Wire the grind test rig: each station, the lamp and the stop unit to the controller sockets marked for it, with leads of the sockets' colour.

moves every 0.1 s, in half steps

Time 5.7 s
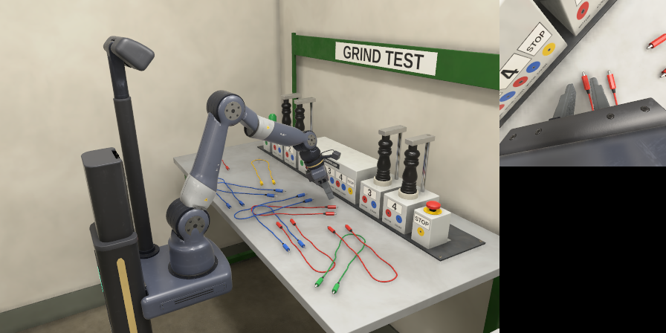C522 R565671600542591497493500400028e477576565

hold
hold
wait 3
R498498496
hold
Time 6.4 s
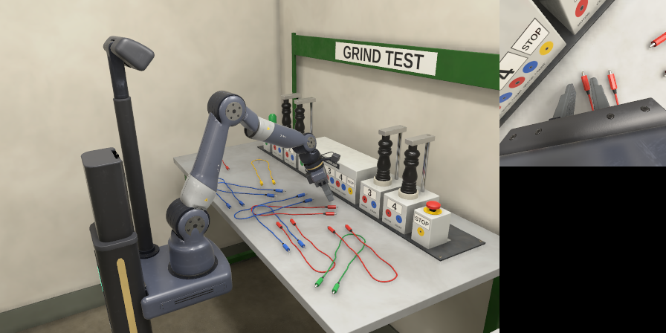C522 R565672600543590497492500400028e477576565

hold
hold
R498514498
R498530498500502502500
R498536496
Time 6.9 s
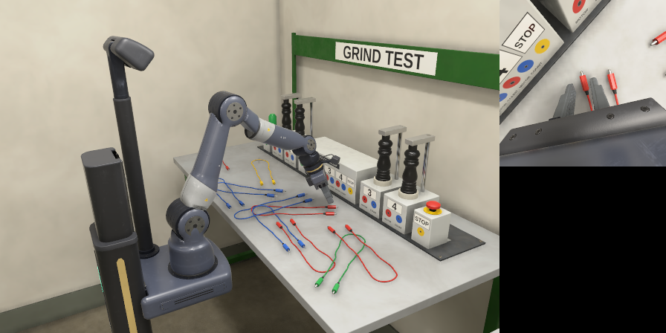C522 R564674599542591497492500400028e478577566

R500532498
R500522498
R498512500
R498504498
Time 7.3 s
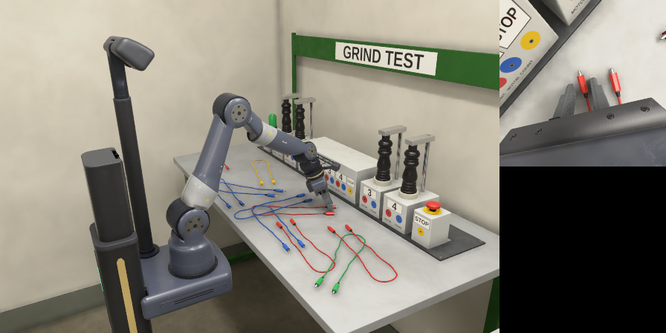C522 R565681599542591496492500400028e481579567

hold
hold
R500498500500500500472
hold
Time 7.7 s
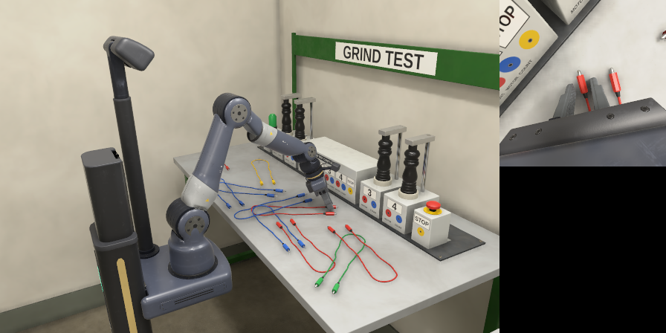C522 R565681599542591496492500400024e481579567

hold
R498500498
hold
hold
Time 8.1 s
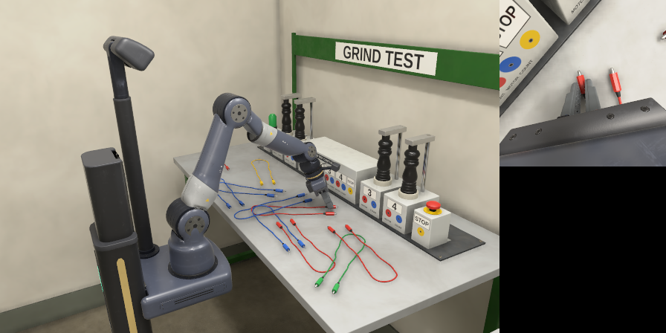C522 R565681599542591496492500400011e481579567

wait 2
R498480498500498500500
R498458502500494500500
R490434519500482500500
R480426540500472500500
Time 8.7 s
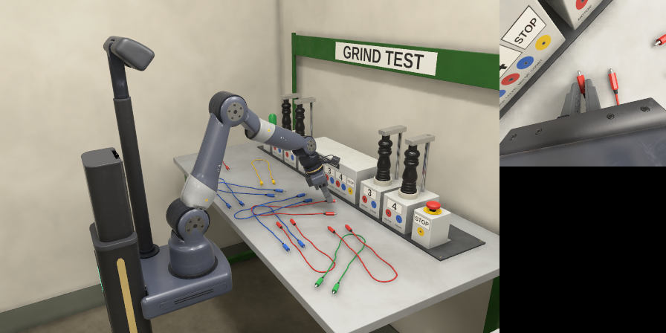C522 R564673601542591499498500400011e477576565

R468438565502466500500
R459460588502462500500
R454476598500462500500
R456486600500462500500
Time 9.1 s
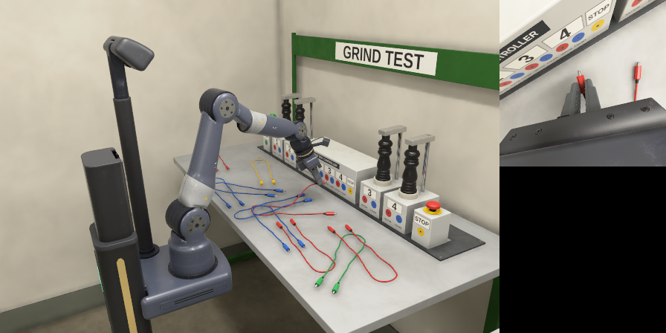C522 R556663619541591510525500403011e471574567

R475506592502466500500
R496526580502470500500
R513534552
R518530524500494500500
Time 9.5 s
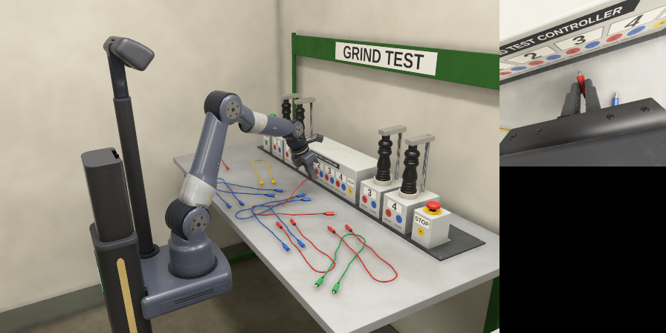C522 R554667635538591518544500410011e475578574

R511516507
hold
hold
hold
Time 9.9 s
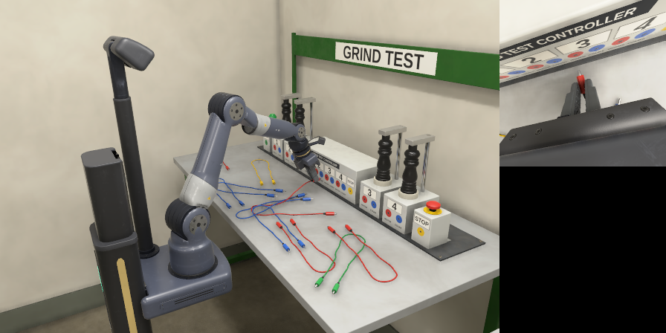C522 R555670637538591518544500410011e477579576

R518500504502502502500
R533500511
R533500511
R521498508
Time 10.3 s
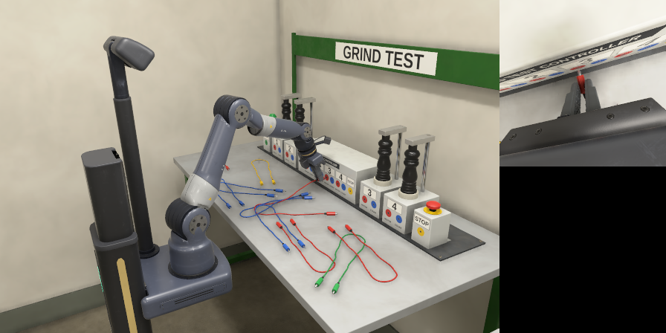C522 R561670639537591519544501410011e480582578

R517496508
R519498508
R521498508
R523498508
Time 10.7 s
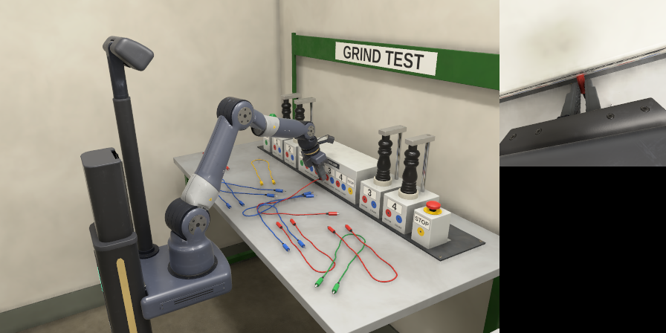C522 R564670640535592518544501410011e483584579

R517498508
hold
R510498503
R502498500
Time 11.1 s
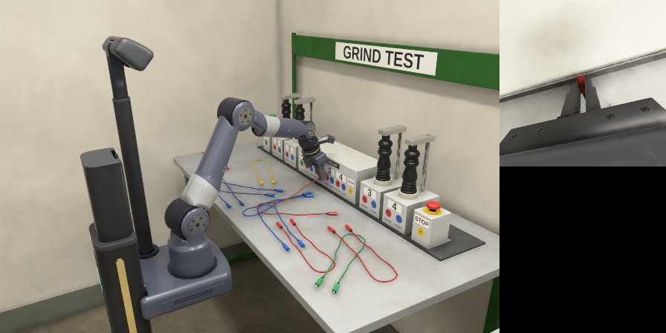C522 R564670640535592518544501410011e483585580

R502498498
hold
hold
R500498498500500500500
hold
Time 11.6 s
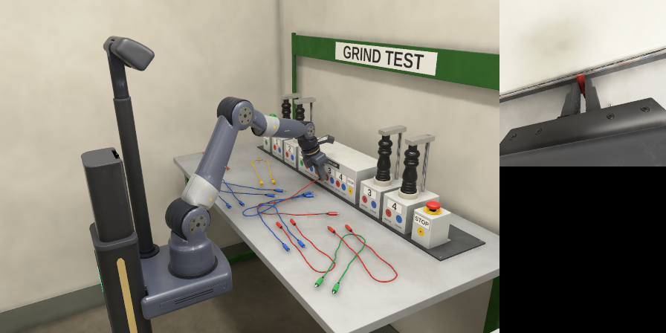C522 R564670640536592518544501410011e483584579

hold
hold
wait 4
R498498498500500500517
hold
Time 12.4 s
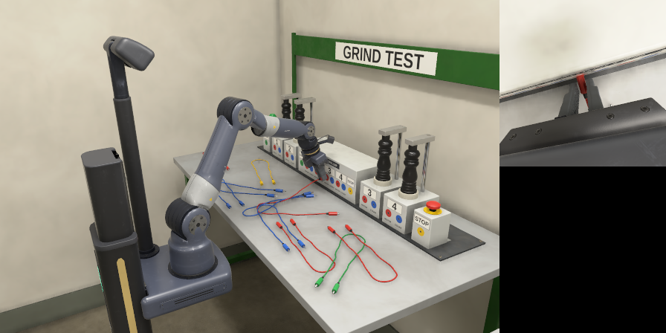C522 R564670640536592518544501410021e483584579

hold
hold
R498494496
R491476491500502498500
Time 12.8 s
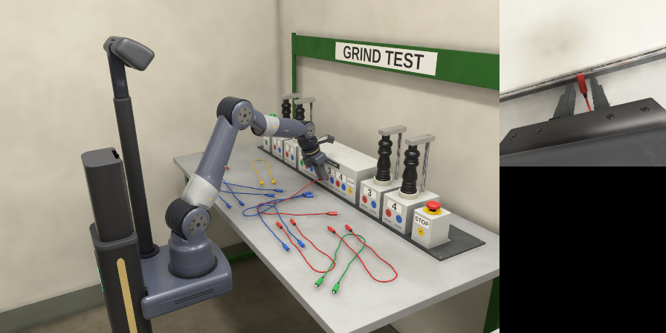C522 R563669640536592518544501410028e483584579

R482458476500504496500
R480450442500514498500
R487458406500526498500
R499480383500532498500
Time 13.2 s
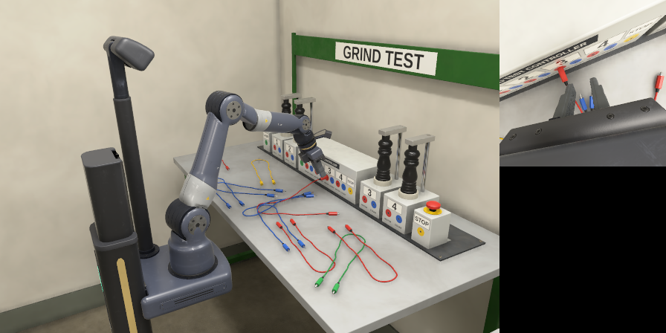C522 R560660625540591513531500405028e475577571

R508502374500534498500
R514512373500536500500
R514514373498536500500
R512524381498536498500
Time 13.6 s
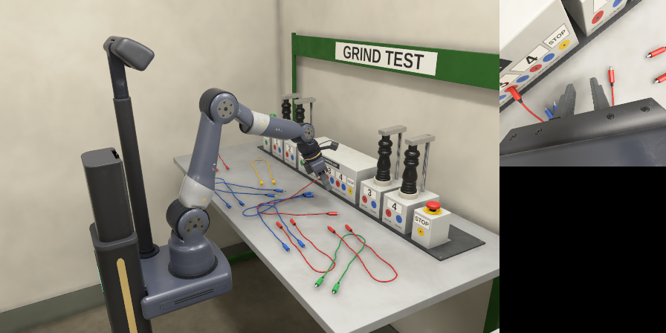C522 R563663598543590502505500400028e472573562

R510534394498532498500
R506544434498522498500
R503544472500514500500
R499526492
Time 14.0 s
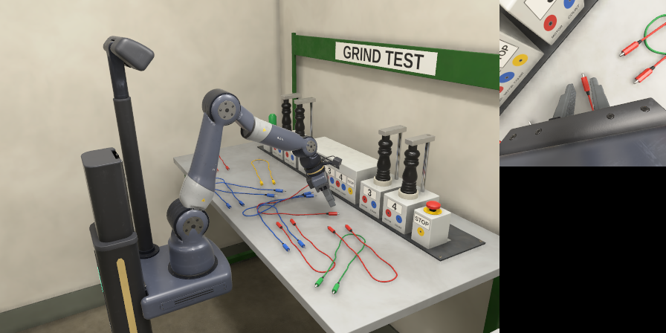C522 R564672586543590496490500400028e474574559

hold
hold
R500498500
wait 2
R500500500
hold
R500500500
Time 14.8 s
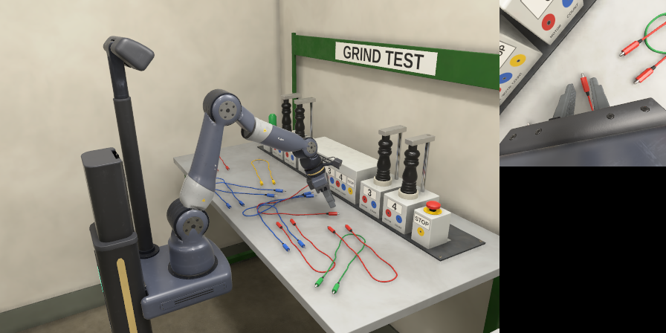C522 R564672586543590496490500400028e474574559

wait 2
R496516500
R494532499500498500500
R496538500
R498532498
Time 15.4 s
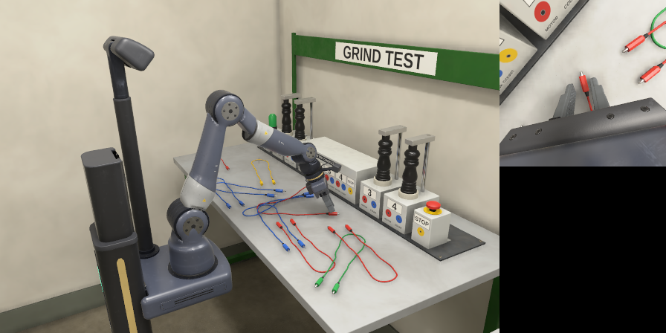C522 R564678587543590496491500400028e476575561

R498522498
R498512498
R500504500
hold
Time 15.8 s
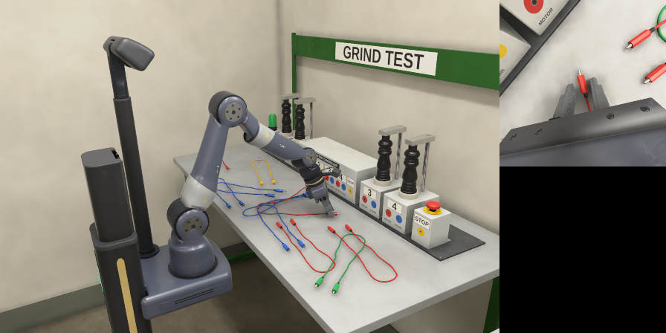C522 R563681587543590496491500400028e478576561

hold
R498498498500500500472
hold
hold
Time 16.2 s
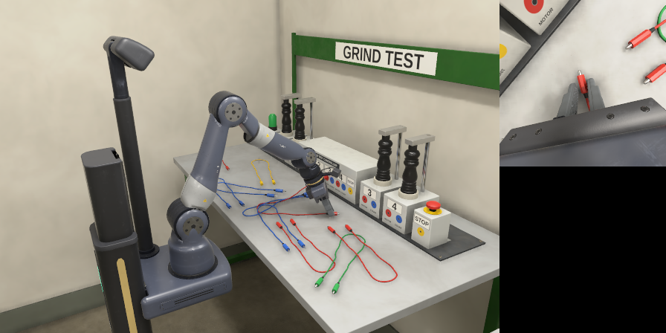C522 R563681587543590496491500400015e478576561

hold
hold
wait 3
R500478500500494500500
R502454498500486500500
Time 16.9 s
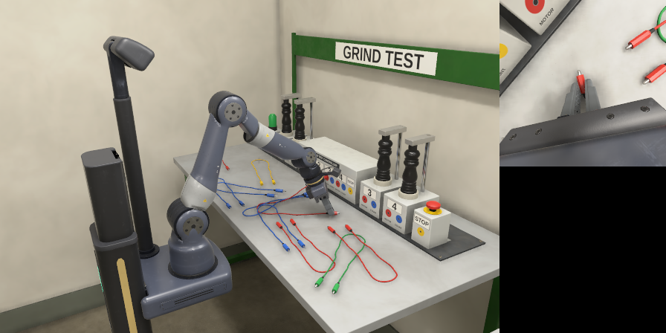C522 R563680587543590497493500400011e477575561

R515432493502464500500
R531424489502444502500
R556450485502438502500
R576490485500442500500
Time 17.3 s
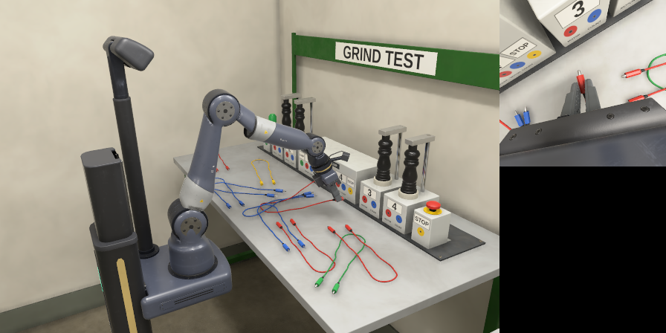C522 R570666585540591512527501404011e475574555

R571516493500462498500
R546522502500486498500
R522514506
R506504503
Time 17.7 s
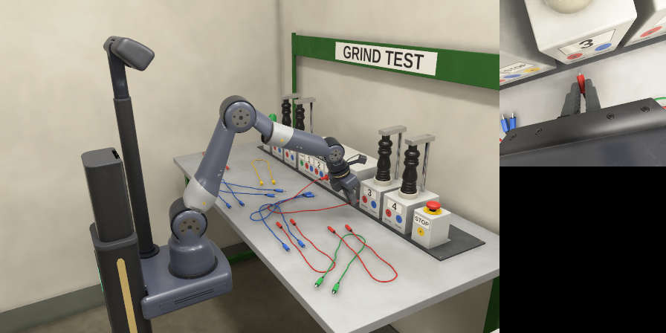C522 R581670584538591519543500410011e486579556

hold
hold
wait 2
R512500505500498500500
R525500510
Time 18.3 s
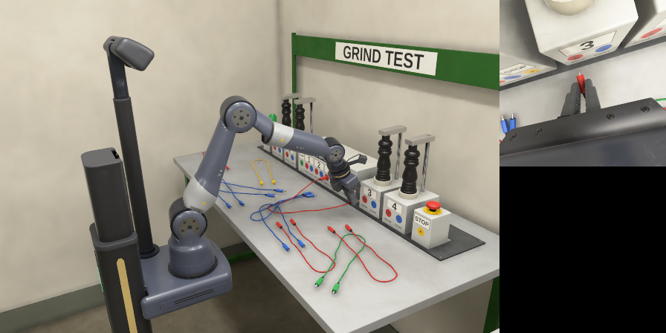C522 R582670585538590519543500410011e487579556

R527500511
R519498508
R515498508
R517498510
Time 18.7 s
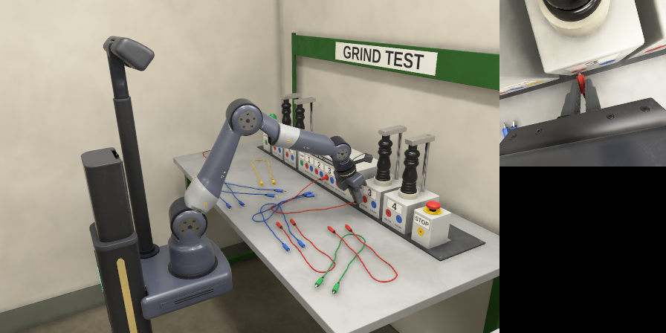C522 R587670587538591519544500410011e490582557

R521500510
R525500512500500498500
R523500510
hold
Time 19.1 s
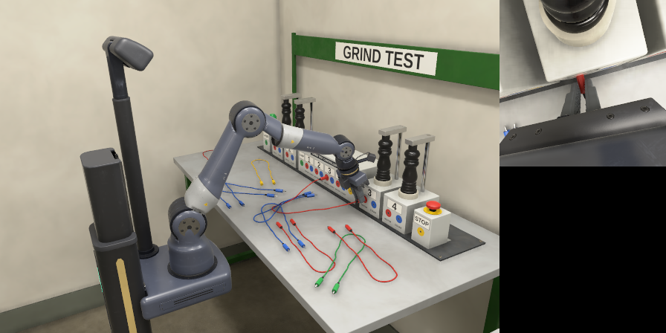C522 R589670588536592518544500410011e493584558

R508498503
R502498500
R500498500
hold
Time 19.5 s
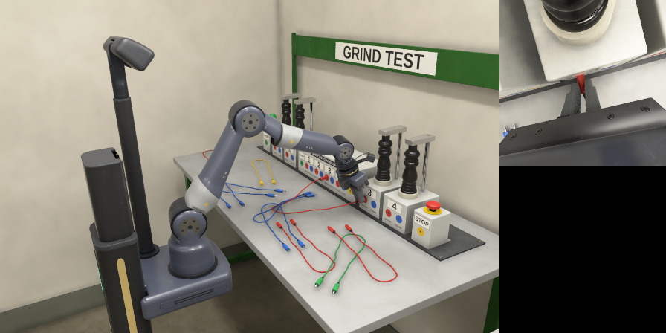C522 R589670588537591518544500410011e492583558

hold
R502498500500500498517
hold
hold
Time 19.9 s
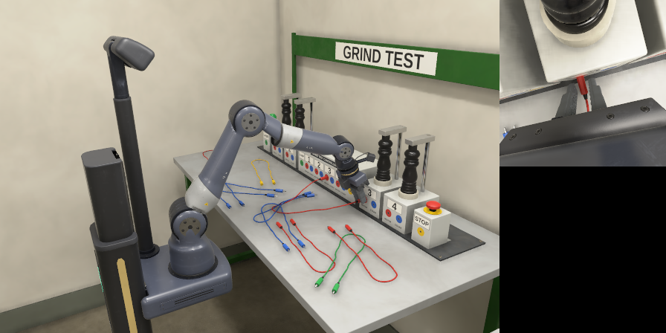C522 R589670588538591518544500410027e492583558

hold
hold
hold
R492488495
R481468488
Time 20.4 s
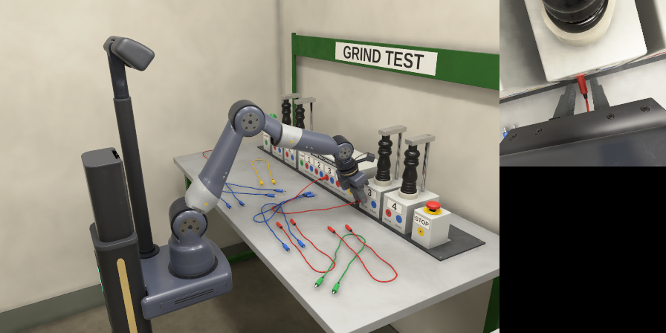C522 R588669588538591518544500410028e491582558

R472456475500482500500
R466458460502452500500
R467472451502428500500
R469488445502416500500
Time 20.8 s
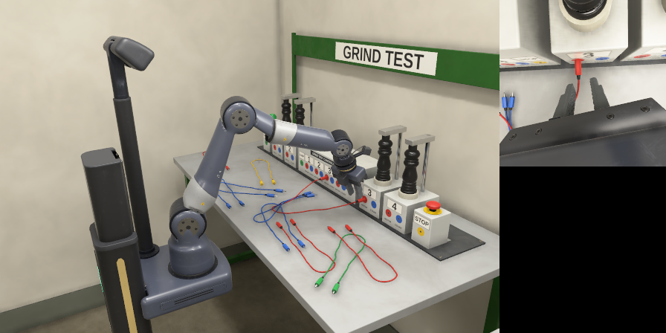C522 R583662582533591527563500422028e486578551

R471502443502410498500
R475510443502410498500
R475512443502412500500
R477514446500416500500
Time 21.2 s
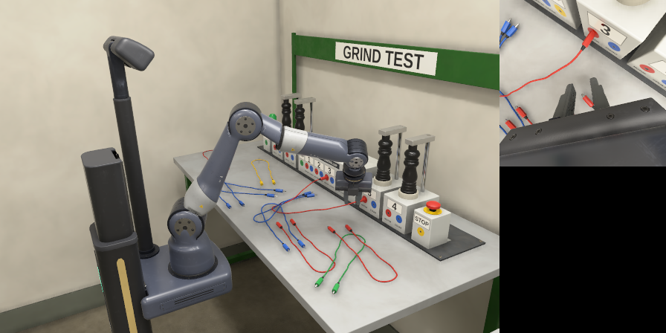C522 R576663568506590543599500485028e493582544

R479516452500428498500
R484518462500450500500
R488514475500472500500
hold
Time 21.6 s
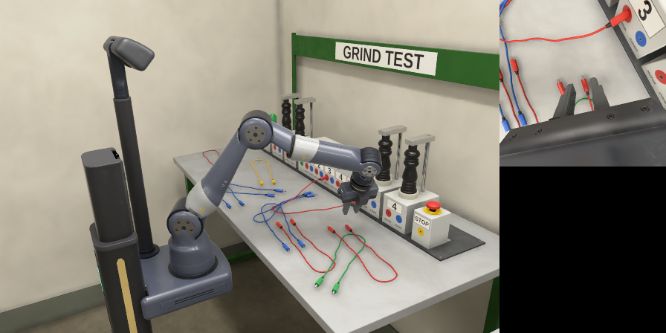C522 R573666560490590542597500524028e499587541

R496502498
R498500500
hold
R498508500
